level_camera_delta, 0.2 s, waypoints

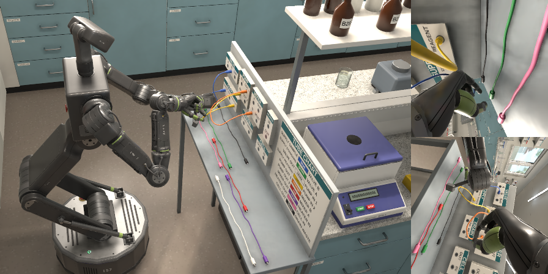R 70 1166 1472, 83 53 -18, 22 -2 97, 9, tips 15 30 124, 15 64 126, 6 43 74, -10 41 66, -22 39 59. L 96 1334 1785, -13 60 79, -98 2 -18, 11, tips 15 -28 124, 15 -66 126, 7 -43 74, -10 -40 66, -21 -39 60. Base. Camera 1373, 5 66 75, 100 -7 0

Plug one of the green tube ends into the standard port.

R507526448501519505501t500499500i500500500m500500500r500500499l501500500 L500500500500500500501t500500500i500500500m500500500r500500499l500500500 B500500500
